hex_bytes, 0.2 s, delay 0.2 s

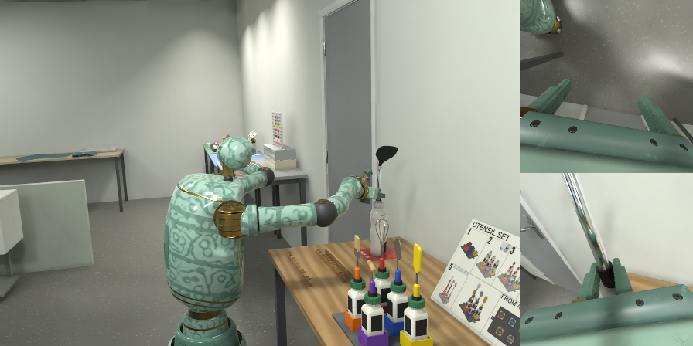R 490 446 1963, 73 30 62, 65 0 -76, 22. L -187 538 2465, 0 100 0, -17 0 98, 110. Base. Camera 1502, -1 16 99, 100 5 0

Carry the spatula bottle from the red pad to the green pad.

9DC80F7597CC7F2816FFF800800800800800800000800800800
